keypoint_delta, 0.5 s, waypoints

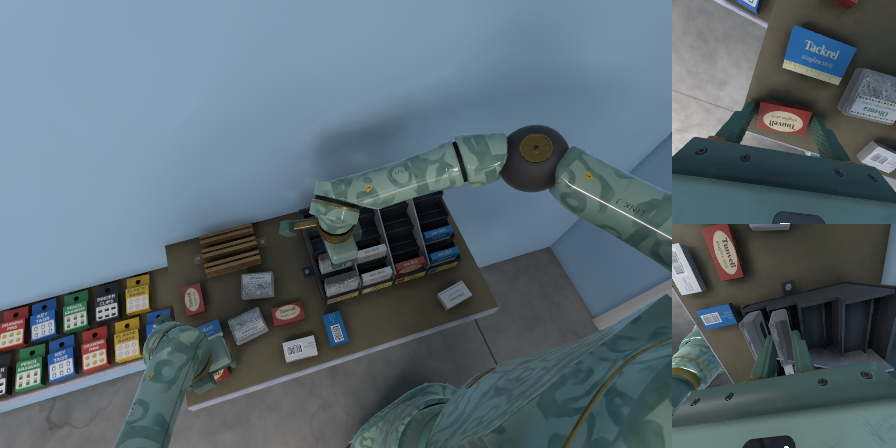R 18 778 356, 1 100 0, -31 0 95, 21. L -220 856 144, 0 100 2, 88 -1 47, 78. Base. Camera 869, 2 87 48, 100 -3 0

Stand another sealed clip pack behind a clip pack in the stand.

R500502499503499491497499510 L500501500485500492515499508 B500500500
